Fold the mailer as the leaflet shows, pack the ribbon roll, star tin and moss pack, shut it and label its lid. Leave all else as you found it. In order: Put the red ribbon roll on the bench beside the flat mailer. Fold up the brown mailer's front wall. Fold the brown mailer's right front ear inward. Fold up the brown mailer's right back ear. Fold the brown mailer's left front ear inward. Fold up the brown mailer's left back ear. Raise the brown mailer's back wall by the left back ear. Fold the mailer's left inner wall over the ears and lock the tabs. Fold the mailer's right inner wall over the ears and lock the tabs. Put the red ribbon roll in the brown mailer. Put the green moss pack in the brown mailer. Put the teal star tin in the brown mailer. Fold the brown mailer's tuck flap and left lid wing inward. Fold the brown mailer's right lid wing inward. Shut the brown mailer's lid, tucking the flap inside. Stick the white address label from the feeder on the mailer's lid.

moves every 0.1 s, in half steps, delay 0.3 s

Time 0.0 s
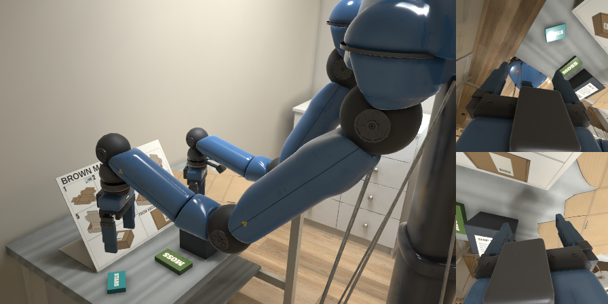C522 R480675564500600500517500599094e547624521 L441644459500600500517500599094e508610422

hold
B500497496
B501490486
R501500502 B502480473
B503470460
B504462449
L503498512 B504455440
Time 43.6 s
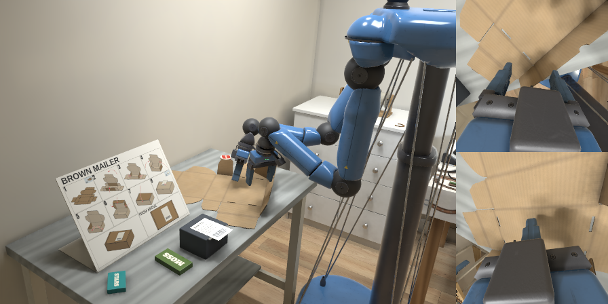C522 R515689634473592471510533594000e610638651 L539670597491598515593503538080e604646552

R500520500 L567538461483544504500
R501522502 L541548475489526499500
R501524502 L516534488493512498500
L502514499
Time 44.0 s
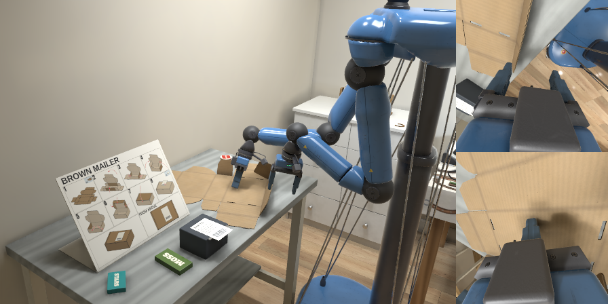C522 R514695633472591470510533594000e610638650 L559674585485599506598516490080e624643536

hold
hold
hold
hold
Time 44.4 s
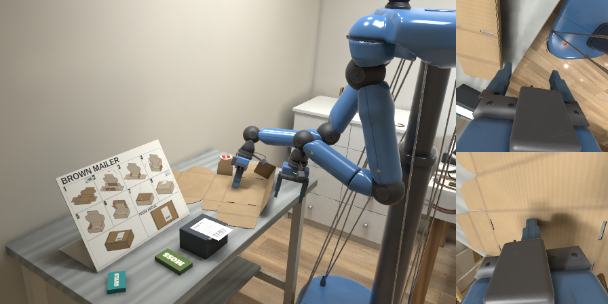C522 R514695633472591470510534594000e610638650 L563679582486599503597515481080e629640530

L494500502
L493500504
L493502504
hold
hold
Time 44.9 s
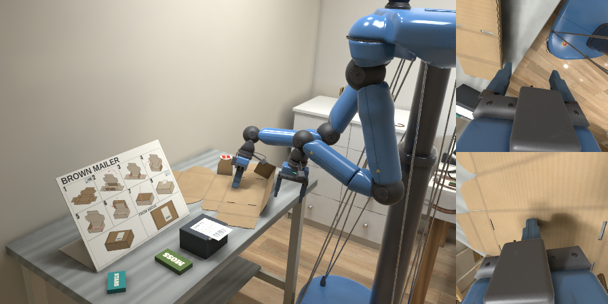C522 R514695633472591470510534594000e610638650 L562679583486599503597515481080e629640530

L496506501
L495532497
L489558494
R500524500 L472566495
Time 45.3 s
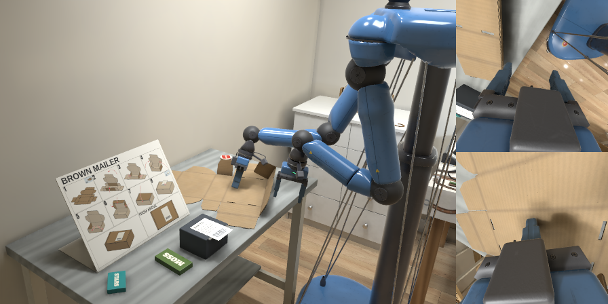C522 R514695633472591470510534594000e610638650 L562679583486599503597515481080e629641531

L455560497
R500526500 L439538500
L430514508
L429500519500500497500
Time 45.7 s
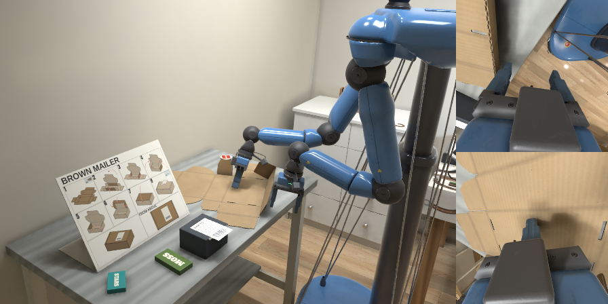C522 R514695633472591470510534594000e610638650 L558691582486599503597514481080e630640532

L436494529499500496500
L446486547498500491500
R500528500 L461482565498500489500
L482484574499500490500
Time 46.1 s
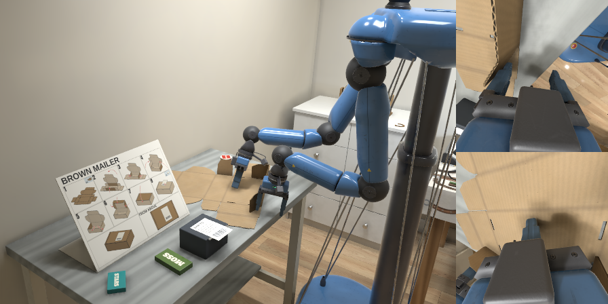C522 R514695633472591470510534594000e610638650 L545694584487599503597513481080e622644541

L502488572499500493500
L513492560
L514496546
L507498526
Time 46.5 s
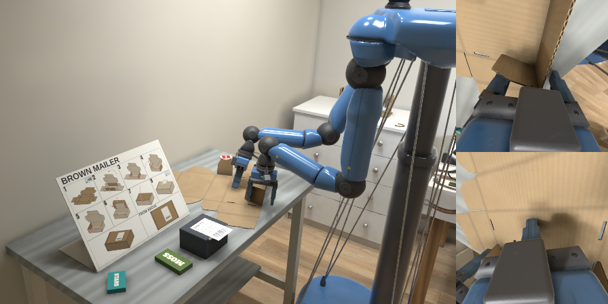C522 R514695633472591470510534594000e610638650 L539690598494600502598506481080e606646550

hold
L496502501
hold
hold
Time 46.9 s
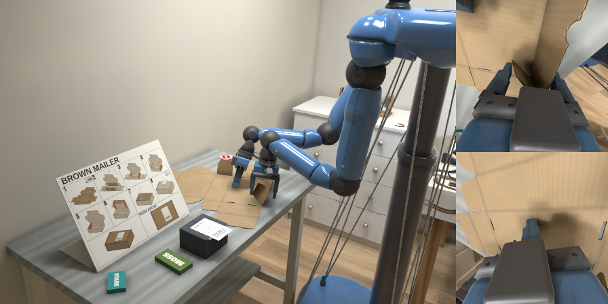C522 R514695633472591470510534594000e610638650 L542689606494600501598506481080e603646553

hold
L496504501
hold
L494504500
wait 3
L495502504499500498460
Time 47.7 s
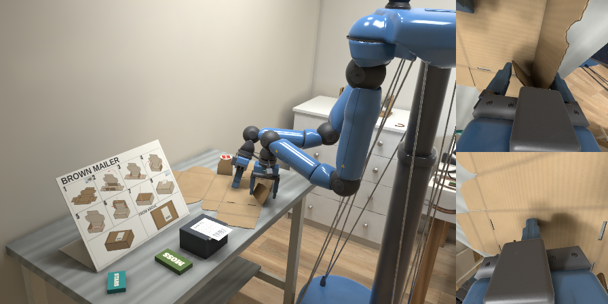C522 R514695633472591470510534594000e610638650 L542689606494600501598506481080e603646553

L494502505499500496460
L495502504499500496460
hold
L496504501
L496504501500500500490
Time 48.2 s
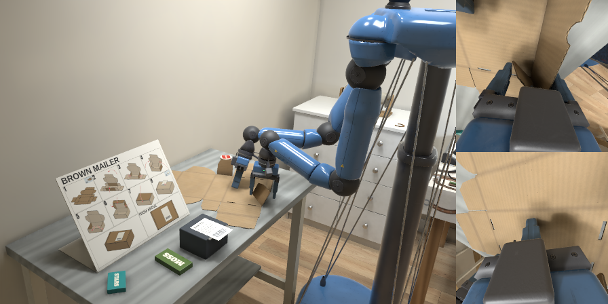C522 R514695633472591470510534594000e610638650 L542689606496600501598505481080e602646554

L494504500500500500460
L494504500500500500490
L496502501499500498490
L496502501500500497490
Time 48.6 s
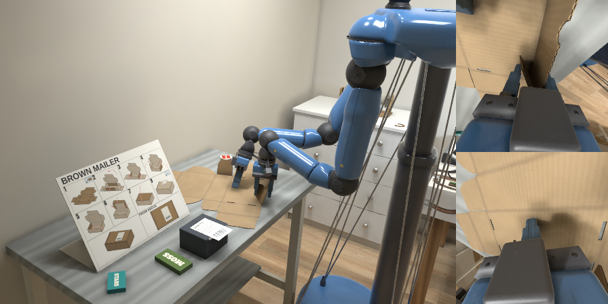C522 R514695633472591470510534594000e610638650 L542689607496600501598504481041e602646554

L494502502502500499490
L496504501500500500490
L496504501499500498490
L496502501499500498490
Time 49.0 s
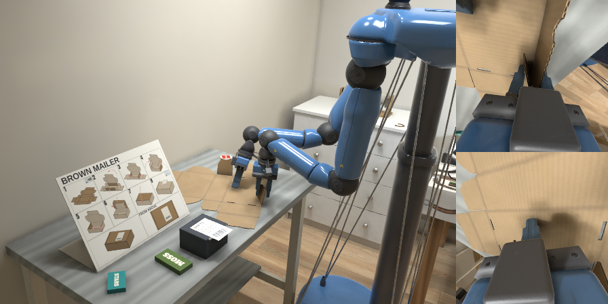C522 R514695633472591470510534594000e610638650 L542689606496600501598504481031e602646554

L496502501500500500469
hold
hold
hold
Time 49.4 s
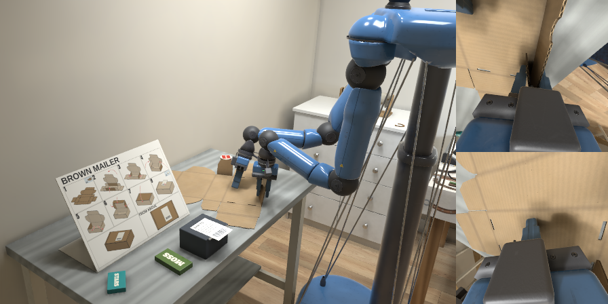C522 R514695633472591470510534594000e610638650 L542689606496600501598504481031e602646554

hold
L496504501499500498521
hold
hold
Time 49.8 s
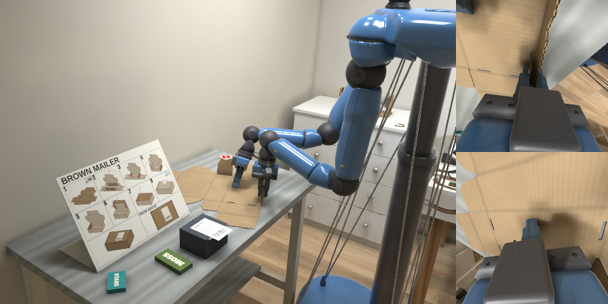C522 R514695633472591470510534594000e610638650 L542689606496600501598504481014e602646554

hold
hold
hold
hold
hold
